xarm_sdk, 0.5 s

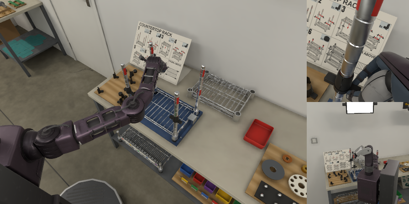R 510 -610 194, 30 25 -92, 64 -77 0, 4, tips 13 27 104, 13 50 106, 5 37 56, -9 35 50, -18 34 45. Base. Camera -333 -495 934, 64 -6 -76, -17 -98 -6
arm.set_servo_cartesian([509.8, -609.8, 194.3, -179.9, -22.9, 39.4])
arm.set_gripper_position(37)
arm.move_thumb(13.4, 27.5, 104.4)
arm.move_index(13.3, 50.2, 105.6)
arm.move_middle(5.3, 37.0, 55.9)
arm.move_ring(-8.7, 35.0, 49.8)
arm.move_little(-17.9, 34.1, 45.1)
base.move(0.0, 0.0, 0.0)

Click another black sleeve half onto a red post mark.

arm.set_servo_cartesian([492.1, -622.6, 200.1, -179.8, -23.0, 39.3])
arm.set_gripper_position(17)
arm.move_thumb(14.3, 27.4, 104.4)
arm.move_index(13.3, 49.2, 105.6)
arm.move_middle(5.2, 37.1, 56.0)
arm.move_ring(-8.8, 34.9, 50.3)
arm.move_little(-18.1, 34.0, 44.8)
base.move(-0.2, -0.1, -0.1)
